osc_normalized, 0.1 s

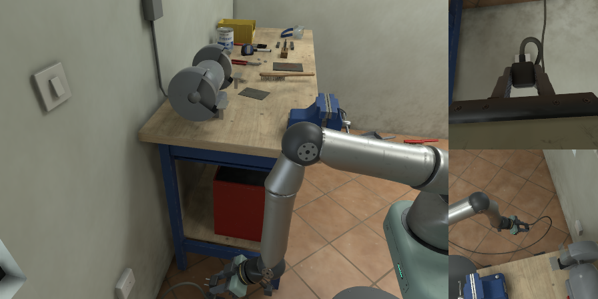R 607 115 579, 72 -1 -70, 1 100 -1, 35. Base. Camera 468 617 1460, 18 -80 -57, -98 -21 0

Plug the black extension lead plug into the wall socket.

[0.000, 0.000, 0.000, 0.000, 0.000, 0.000, 0.54, 0.010, 0.000, 0.000]
